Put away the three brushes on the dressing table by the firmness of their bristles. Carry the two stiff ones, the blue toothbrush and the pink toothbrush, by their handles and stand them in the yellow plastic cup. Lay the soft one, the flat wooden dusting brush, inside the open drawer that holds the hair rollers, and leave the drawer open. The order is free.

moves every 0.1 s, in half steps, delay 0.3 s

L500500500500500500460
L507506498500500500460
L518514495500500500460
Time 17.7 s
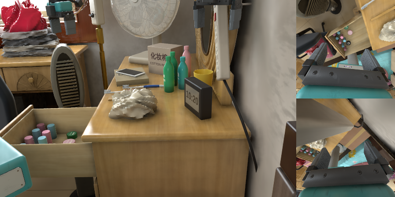C521 R545522440500600499573500432094 L417529516500600500573500432094

L540530490500502500460
L563546484500504500461
L581560479500512500500
L586566476500522500500
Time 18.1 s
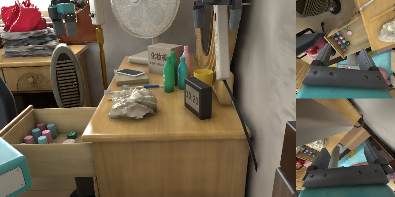C521 R545522440500600499573500432094 L421532515500600500573500431066

L590570475500530500500
L592572476501534498500
L590570475501536498500
L587572477500538500500
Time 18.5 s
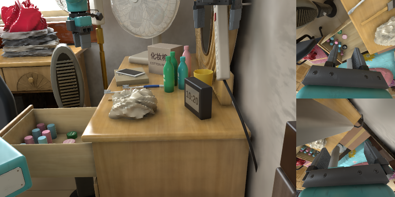C521 R545522440500600499573500432094 L440547510499600500561500421036

L588574475500540500500
L583576477501540498500
L581580479501542498500
L571582482501542498500
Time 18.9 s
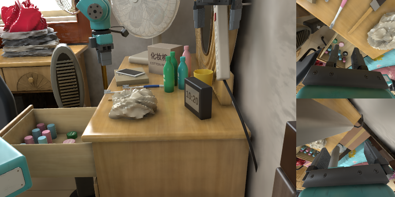C521 R545522440500600499573500432094 L459563504499600500537500407036

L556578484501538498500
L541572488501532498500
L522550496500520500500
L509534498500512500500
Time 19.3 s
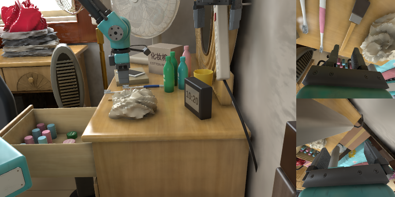C521 R545522440500600499573500432094 L475581500500600500506500400036

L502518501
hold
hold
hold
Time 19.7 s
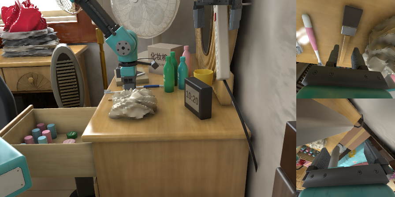C521 R545522440500600499573500432094 L478589499500600500495500400036

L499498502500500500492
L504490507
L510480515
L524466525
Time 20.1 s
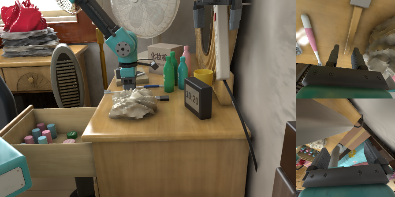C521 R545522440500600499573500432094 L478589500500600500496500400034

L540456530500498500500
L550476506
L554504478500498500500
L539528463
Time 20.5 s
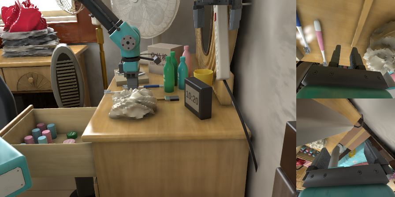C521 R545522440500600499573500432094 L483582505500600500496500400028

L518536466
L509532475
L503520488
L501510496
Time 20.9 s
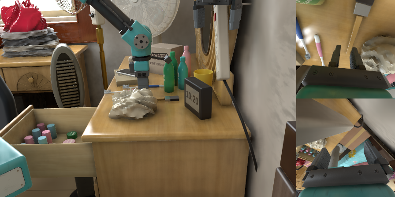C521 R545522440500600499573500432094 L491586499500600500497500400028

hold
hold
hold
L505498512500500500508
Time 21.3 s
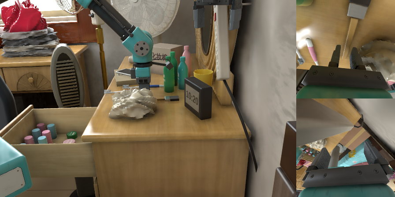C521 R545522440500600499573500432094 L492589497500600500497500400028

L513496522
L530494527
L544492521
L538498492
L522502465
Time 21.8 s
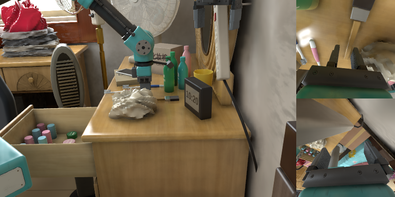C521 R545522440500600499573500432094 L494588500500600500497500400036

L510506463
L503508480
L503504490
hold
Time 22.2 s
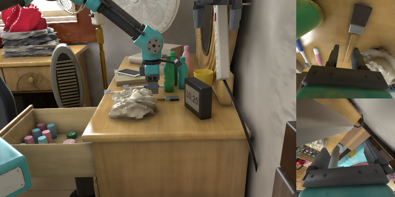C521 R545522440500600499573500432094 L501588497500600500497500400036

L500500500
hold
hold
L500506500
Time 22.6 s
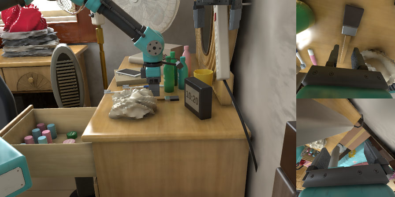C521 R545522440500600499573500432094 L501589495500600500497500400036

L500510500
L500512500
L500512500501502498500
L500512500
L502510501
L502512501
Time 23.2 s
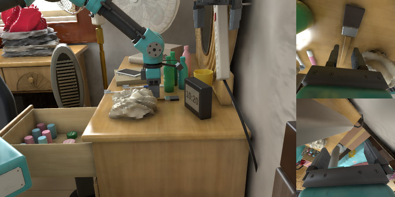C521 R545522440500600499573500432094 L501591495500600500497500400036

L500512500
L500510500
L500510500
L500512500
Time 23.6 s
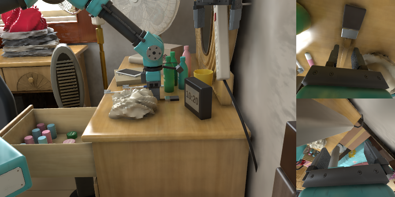C521 R545522440500600499573500432094 L501593495501600500496500400036

L500512500
L500500500
hold
hold
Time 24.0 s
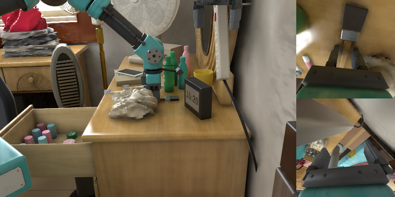C521 R545522440500600499573500432094 L501595495501600500496500400036

hold
hold
hold
L500500500500500500464
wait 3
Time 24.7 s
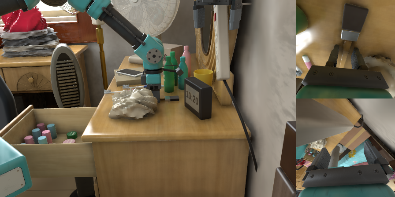C521 R545522440500600499573500432094 L501595495501600500496500400031

hold
hold
hold
hold
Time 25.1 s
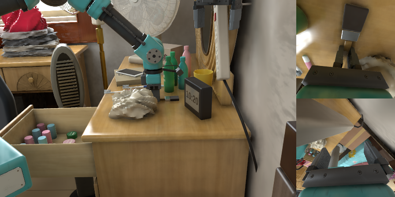C521 R545522440500600499573500432094 L501595495501600500496500400015

L500490500
L499478502
L495456503500508500500
L486436506500520500500
L462422517500538500500
L439420525499552502500
L420428526499558502500
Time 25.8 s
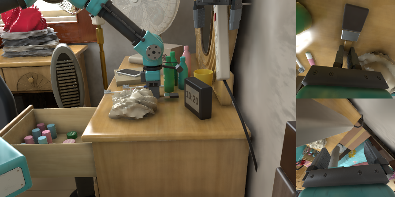C521 R545522440500600499573500432094 L500588496501600500492500400015

L410444519500558500500
L406460511500558500500
L404470502499560502500
L400484493499560502500
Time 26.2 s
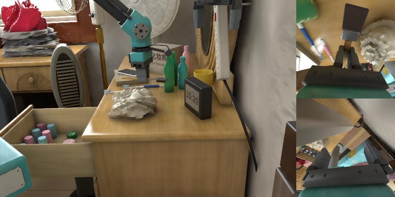C521 R545522440500600499573500432094 L486572500501600500454500411015

L402498485500558500500
L403512475500560500500
L410524467502558501500
L412538457502558501500
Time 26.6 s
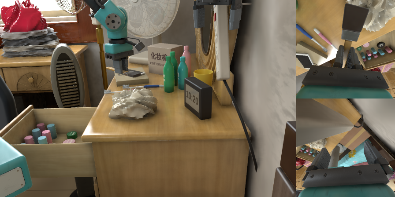C521 R545522440500600499573500432094 L465567500500600499420500440015

L420550453499556502500
L434556455499550502500
L443560457500542500500
L459556462498534499500
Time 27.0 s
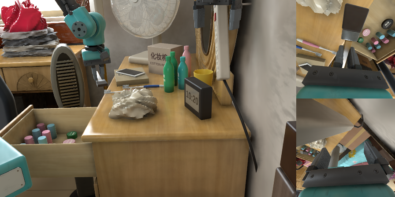C521 R545522440500600499573500432094 L445573492500600500402500481015

L465556463498530499500
L470562465500528500500
L472568465500528500500
L475582464498530499500
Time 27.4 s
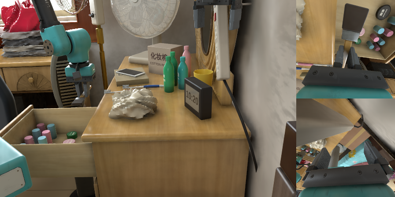C521 R545522440500600499573500432094 L434585483499600500401499511015

L477596463499532498500
L482608468501530498500
L487612473500528500500
L492598483500520500500
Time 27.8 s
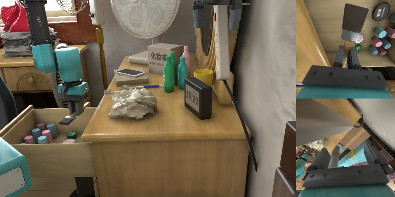C521 R545522440500600499573500432094 L428602475499600500406499533015

L496578491501514498500
L497554495501510498500
L499530498500506500500
L500514500
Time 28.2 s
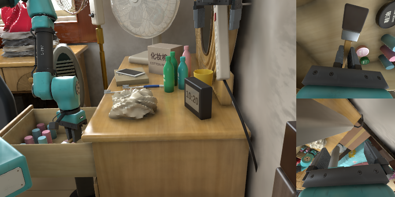C521 R545522440500600499573500432094 L425624469500600500413500550015

hold
hold
L500500500
L500506500
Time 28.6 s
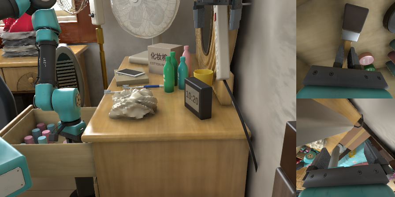C521 R545522440500600499573500432094 L425630469500600500415500553015

L499510502
L499512502
L502512501
L502510501
L501510502
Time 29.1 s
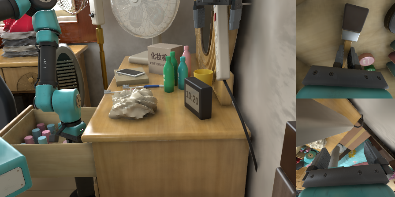C521 R545522440500600499573500432094 L425632469500600500415500553015

L500510500
L500512500
L500512500
L500512500
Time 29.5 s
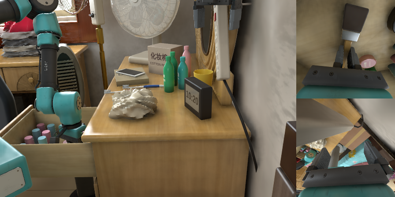C521 R545522440500600499573500432094 L425634469500600500415500553015

L500510500
L500500500
hold
hold
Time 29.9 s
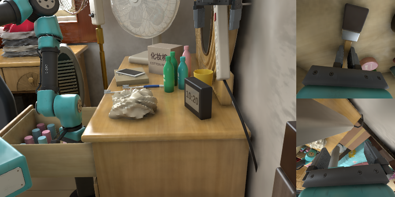C521 R545522440500600499573500432094 L425636469500600499415500553015

hold
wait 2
L500500500500500500514
hold
hold
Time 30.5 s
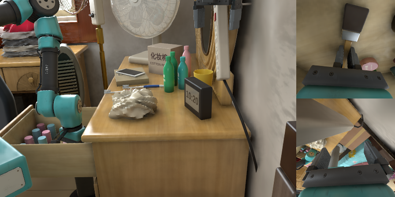C521 R545522440500600499573500432094 L425636469500600500415500553015

hold
hold
hold
L500490500
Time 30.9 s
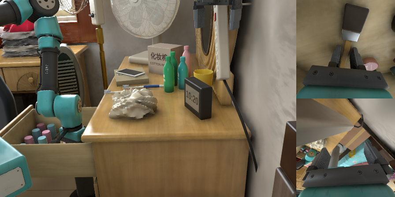C521 R545522440500600499573500432094 L425636469500600500415500553029

L500480500
L500464500
L500448500500500500507
L500436500
L499432502500498500500
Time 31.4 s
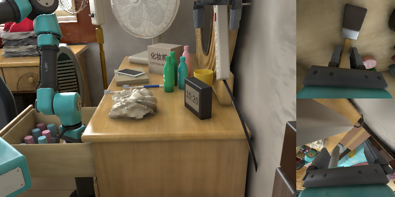C521 R545522440500600499573500432094 L425632469500600500415500553029

L499428512500484500500
L497428526500468500500
L497428547500454500500
L502430567500446500500
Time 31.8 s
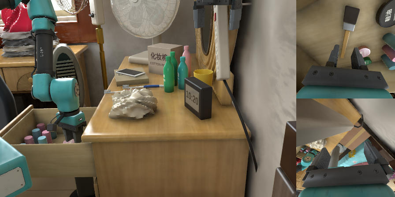C521 R545522440500600499573500432094 L425617470500600500413500549036

L508434575500444500500
L513440574500446500500
L518446569500450500500
L523454567500452500500
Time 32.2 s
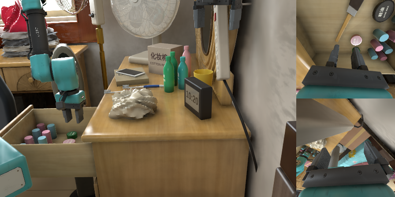C521 R545522440500600499573500432094 L425602483500600500401501513036

L529460562501456502500
L534462557501456502500
L542462557502452501500
L552462560500446500500
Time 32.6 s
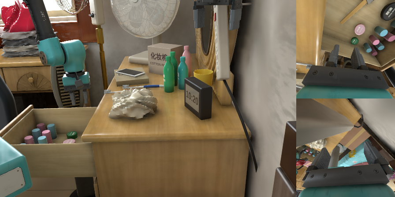C521 R545522440500600499573500432094 L430591498501600500403500476036

L557468555500446500500
L563472551500444500500
L566480545499444502500
L574484539499444502500
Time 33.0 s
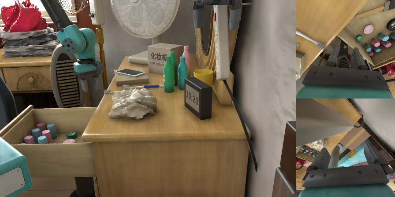C521 R545522440500600499573500432094 L440583511501600500419501441036

L574494531502444501500
L575502527502444501500
L574514518500446500500
L568524509501450498500
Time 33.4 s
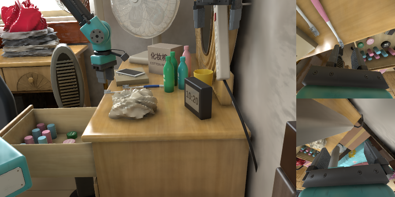C521 R545522440500600499573500432094 L456580519500600500452500412036

L555534503501456498500
L537536502500466500500
L521532500500476500500
L509522498500486500500
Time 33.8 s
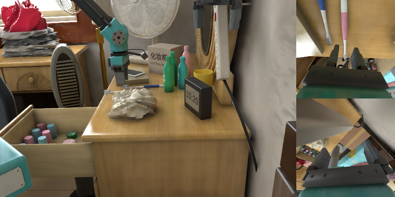C521 R545522440500600499573500432094 L470585522500600500488500401036

L502510501
L500504500
L500500500501500498500
hold
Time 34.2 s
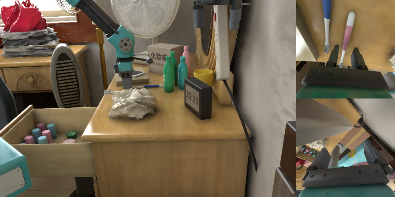C521 R545522440500600499573500432094 L473590522500600500501500400036

hold
L500502500
L499506502
L499510502
L501510502499500502500
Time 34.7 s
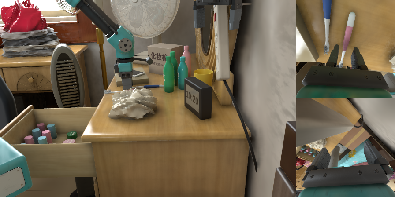C521 R545522440500600499573500432094 L473590522501600500501500400036

L501510502
L501512502
L500512500
L500512500
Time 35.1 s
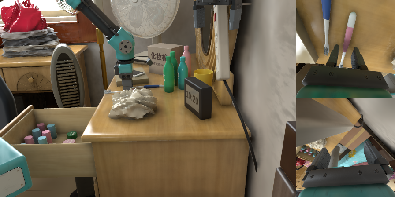C521 R545522440500600499573500432094 L474592522500600500501500400036

L500512500
L500512500
L500510500
L500500500
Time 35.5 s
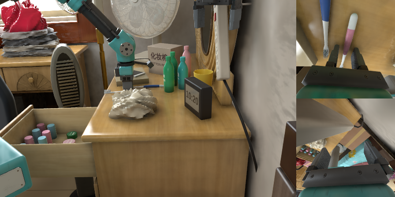C521 R545522440500600499573500432094 L474594523500600500501500400036

hold
hold
hold
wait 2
L500500500500500500464
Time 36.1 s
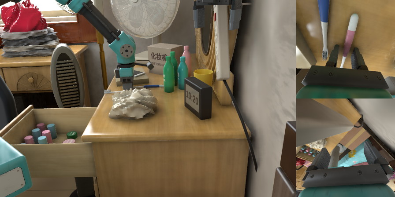C521 R545522440500600499573500432094 L474595522500600500501500400036

hold
hold
hold
hold
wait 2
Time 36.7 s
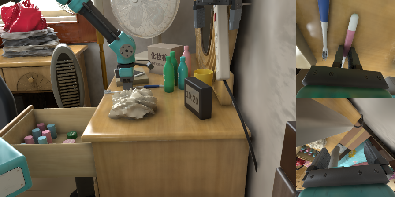C521 R545522440500600499573500432094 L474595522500600500501500400014

hold
L500490500
L500478500500498500500
L501454496494494498500
L503432490487486496500
L511414476476474496500
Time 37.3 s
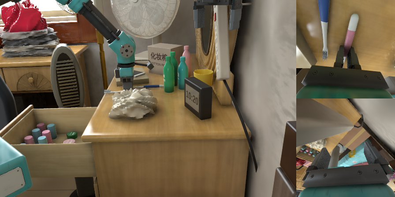C521 R545522440500600499573500432094 L474594522500600500501500400013

L520410458464462494500
L527418447460458493500
L534426445458458493500
L541434443458456493500
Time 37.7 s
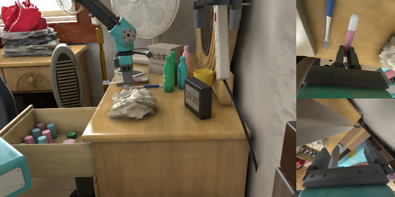C521 R545522440500600499573500432094 L475578519504599487516487402013

L544440446459456491500
L549444449459456491500
L553450452459458491500
L556454455459458491500
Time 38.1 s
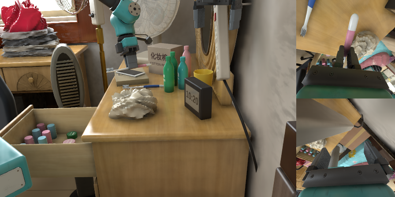C521 R545522440500600499573500432094 L483563507518591462544458420013

L557458460458456493500
L560462465458456493500
L563464468457456490500
L565468474459456491500
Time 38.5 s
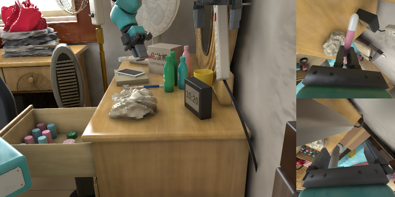C521 R545522440500600499573500432094 L494552497538575446561436453013

L566470479459456491500
L566472485459456491500
L567476490459456491500
L568482494459456491500
